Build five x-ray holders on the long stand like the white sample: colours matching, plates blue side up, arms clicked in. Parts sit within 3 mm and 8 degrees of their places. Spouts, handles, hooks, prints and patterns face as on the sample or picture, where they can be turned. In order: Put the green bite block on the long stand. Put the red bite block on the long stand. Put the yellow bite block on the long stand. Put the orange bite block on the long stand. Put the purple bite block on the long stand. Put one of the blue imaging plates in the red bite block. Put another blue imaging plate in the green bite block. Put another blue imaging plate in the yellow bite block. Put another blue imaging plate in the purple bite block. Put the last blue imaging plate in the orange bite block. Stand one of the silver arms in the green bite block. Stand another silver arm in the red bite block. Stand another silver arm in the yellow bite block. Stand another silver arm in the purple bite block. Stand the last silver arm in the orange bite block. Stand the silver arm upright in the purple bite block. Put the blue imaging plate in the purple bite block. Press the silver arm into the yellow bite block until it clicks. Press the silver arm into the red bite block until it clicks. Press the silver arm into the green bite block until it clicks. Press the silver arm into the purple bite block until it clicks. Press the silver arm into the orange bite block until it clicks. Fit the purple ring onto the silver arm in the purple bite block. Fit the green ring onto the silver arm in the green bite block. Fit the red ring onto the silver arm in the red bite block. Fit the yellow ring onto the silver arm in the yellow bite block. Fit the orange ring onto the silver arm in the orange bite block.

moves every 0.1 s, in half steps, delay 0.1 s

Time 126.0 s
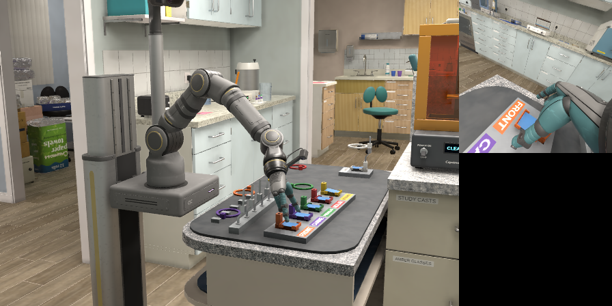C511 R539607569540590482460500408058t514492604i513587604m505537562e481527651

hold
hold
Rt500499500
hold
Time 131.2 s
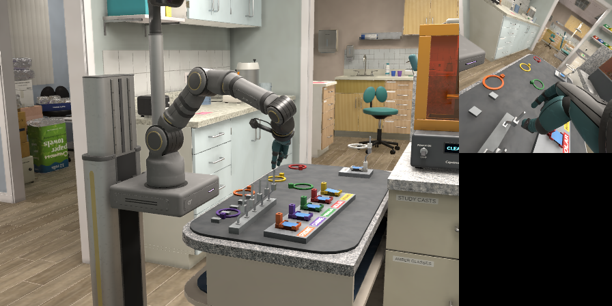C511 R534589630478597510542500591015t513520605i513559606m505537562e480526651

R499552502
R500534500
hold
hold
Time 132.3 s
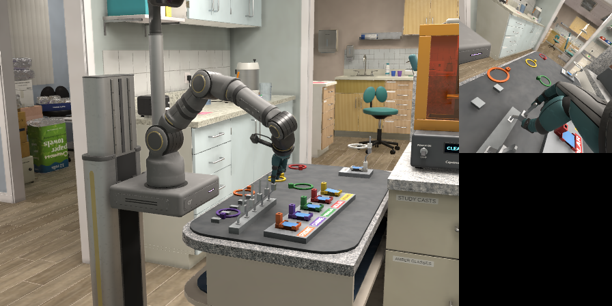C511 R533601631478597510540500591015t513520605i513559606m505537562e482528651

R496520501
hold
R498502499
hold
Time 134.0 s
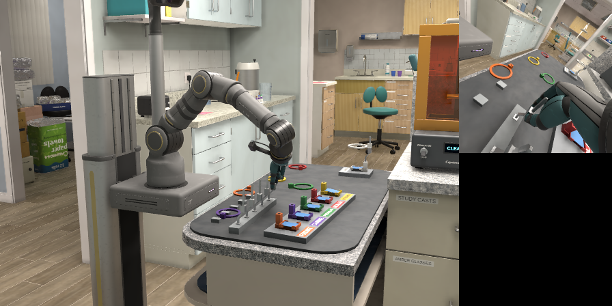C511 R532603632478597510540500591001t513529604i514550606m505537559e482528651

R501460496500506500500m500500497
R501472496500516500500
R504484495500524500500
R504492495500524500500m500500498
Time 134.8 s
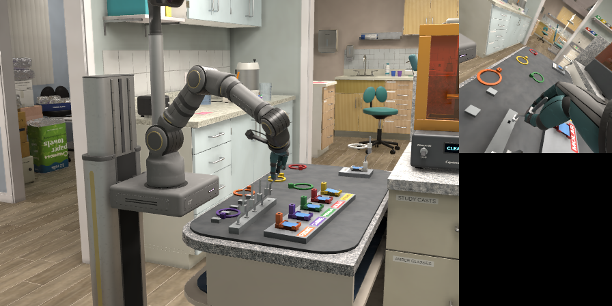C511 R533596630480597513555500583001t513529604i514550606m506537554e478525652

hold
hold
R501498498500508500500
R503496497500518500500
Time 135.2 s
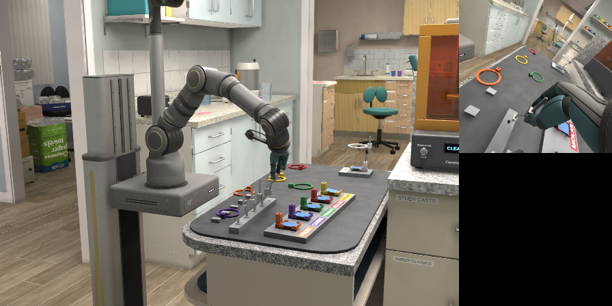C511 R533596630480597513556500583002t513529605i514550606m506538553e478525652

R504494493500530500500
R505494491500538500500
R507494490500542500500
R507494490500546500500
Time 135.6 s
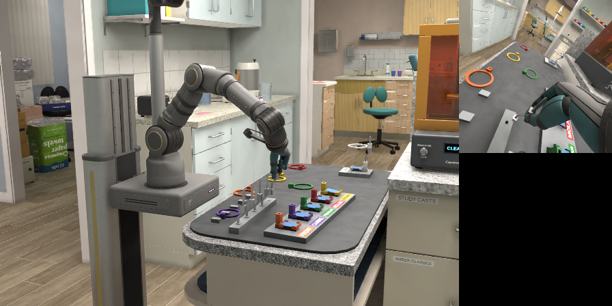C511 R534595629483597517571500571002t513529605i514550606m506538553e475522654

R507494490500546500500
R507492490498546499500
R507492490498546499500
R507492490498546499500
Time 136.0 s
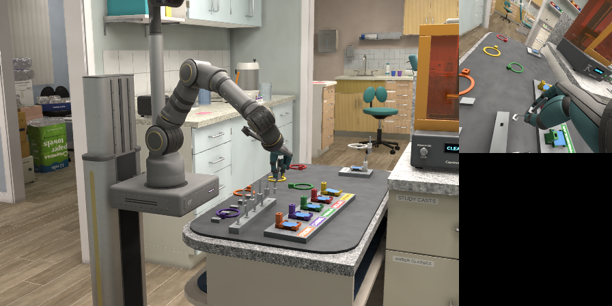C511 R536594628488597521588500548002t513529605i514550606m506538553e471518657

R507494492501546498500
R507494492501546498500
R507494492500546500500
R507494490500546500500
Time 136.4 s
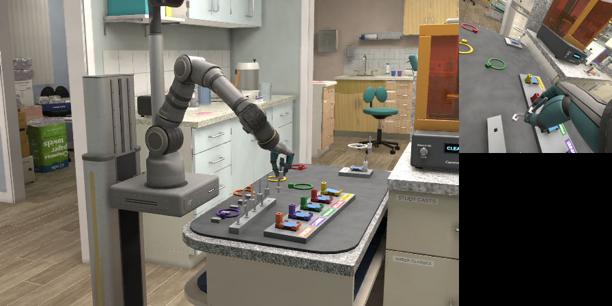C511 R537593626496597523598500520002t513529605i514550606m506538553e466515660

R507494490500546500500
R506494489498546499500
R507494492498546499500
R507494492498546499500
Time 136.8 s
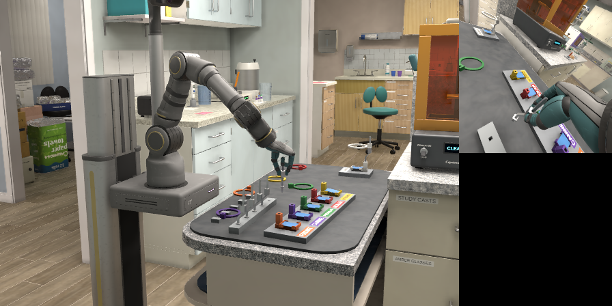C511 R539592625502597523600500491002t513529605i514550606m506538553e462513664

R507496492500546500500
R507494492500546500500t503512496i501489496
R509494492500546500500
R509496492500546500500
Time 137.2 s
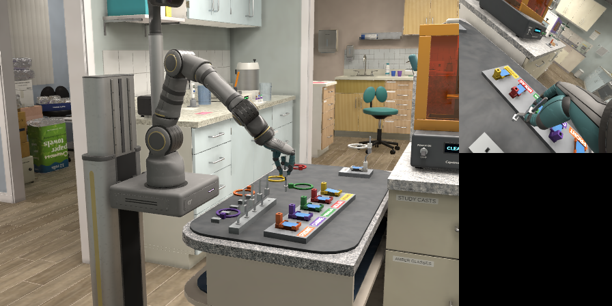C511 R540591623509597521593500463002t514529605i514550606m506538553e458511667

R507496490499546502500
R507498492499546502500
R507496490498548499500
R509496492498548499500
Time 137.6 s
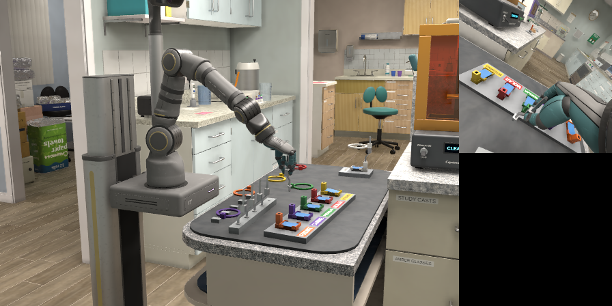C511 R542591622513598518578501438002t515529605i513550606m506538553e457511670

R509496492500548500500t500511496
R509496492500546500500
R509496490500546500500e525504529
R509496490500548500500
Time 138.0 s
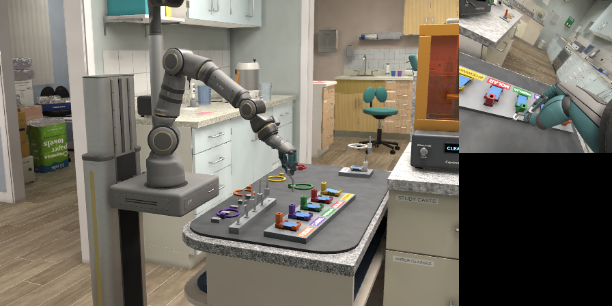C511 R543590620518598513557500418002t514529604i513550606m506538553e459511673

R509496490500548500500
R509496490498548499500
R509496490498548499500
R509498492500546500500
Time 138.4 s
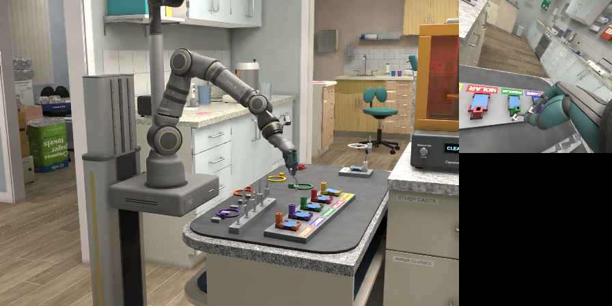C511 R545590618521598507530500405002t514529604i513550606m506538553e466513680

R509500492500546500500
R509500492500546500500
R509498492500548500500
R509498492499546502500
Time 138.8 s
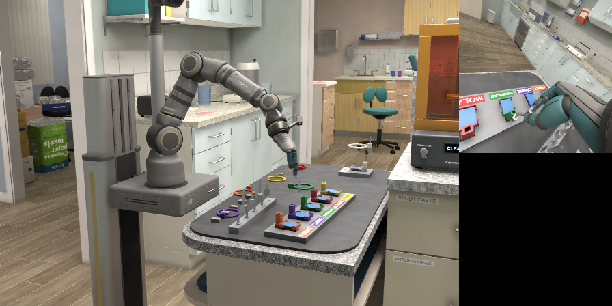C511 R546589617522598500501500400002t514529604i513550606m506538553e474517685

R509498492499546502500
R509498490500546500500
R509498490500546500500
R509500492500542500500
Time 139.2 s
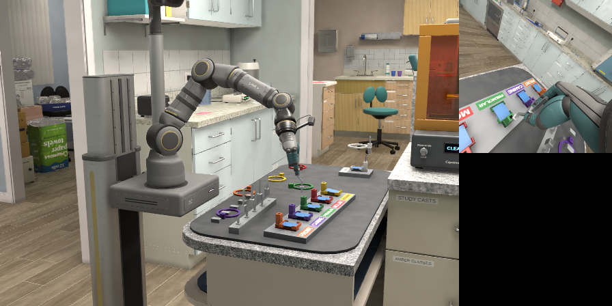C511 R548589615521598494472500404002t514529604i513550606m506538553e483524688

R506500494500534500500
R504500495500524500500
R501500496502514501500
Rt499511497
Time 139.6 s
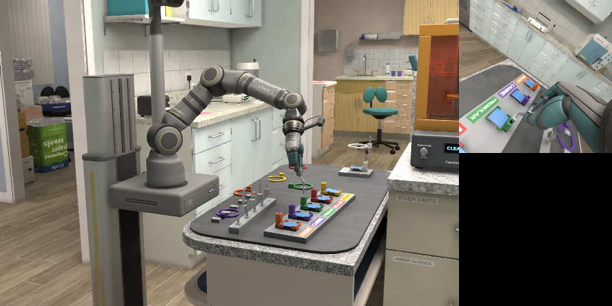C511 R549589614519598490453500412002t514529604i513550606m506538553e488528688

hold
hold
hold
hold
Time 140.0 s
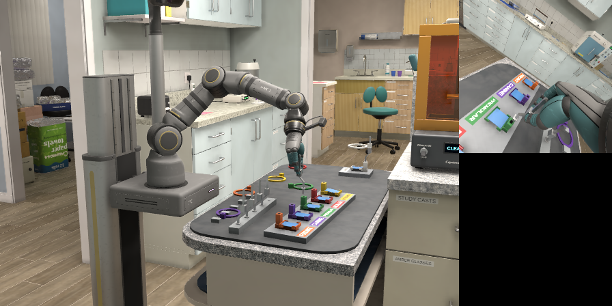C511 R549589614518598490452500412002t512529605i513550606m506538553e488528688

R499496496
hold
hold
hold
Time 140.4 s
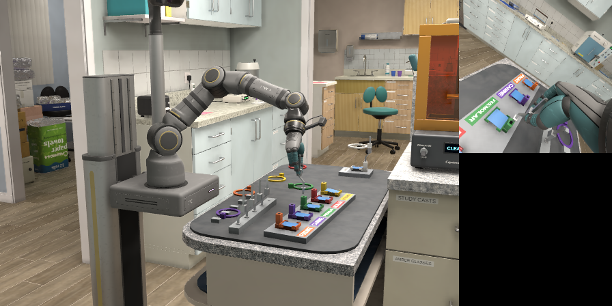C511 R549589614519598490452500412002t512529605i513550606m506538553e488528687

R501502503498504499500t502511496
R503506503499506497500
R503510503501506498500
R500514500
